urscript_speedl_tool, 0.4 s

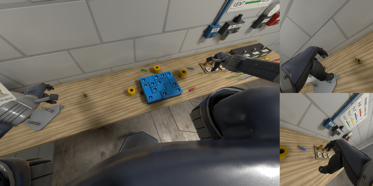R 508 460 489, 20 94 27, 32 -33 89, 68, tips 15 5 125, 24 88 126, 7 88 126, -10 40 66, -22 39 59. L -496 464 250, -21 95 25, 42 32 -85, 67, tips 15 -6 124, 24 -87 126, 6 -88 126, -10 -40 66, -22 -39 60. Base. Head -17 60. Camera 661, 0 87 50, 100 0 0

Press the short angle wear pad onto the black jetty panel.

speedl(in_tool([0.000, 0.000, -0.001, 0.00, 0.00, 0.00]), a=5) # right
rq_move(75) # right
set_thumb([0.000, 0.000, 0.000]) # right
set_index([0.000, 0.000, 0.000]) # right
set_middle([0.000, 0.000, 0.000]) # right
set_ring([0.000, 0.000, 0.000]) # right
set_little([0.000, 0.000, 0.000]) # right
speedl(in_tool([-0.040, -0.005, 0.002, 0.01, -0.04, -0.01]), a=5) # left
rq_move(75) # left
set_thumb([0.000, 0.000, 0.000]) # left
set_index([0.000, 0.000, 0.000]) # left
set_middle([0.000, 0.000, 0.000]) # left
set_ring([0.000, 0.000, 0.000]) # left
set_little([0.000, 0.000, 0.000]) # left
set_base([0.000, 0.000, 0.000])
set_head([0.00, 0.00])
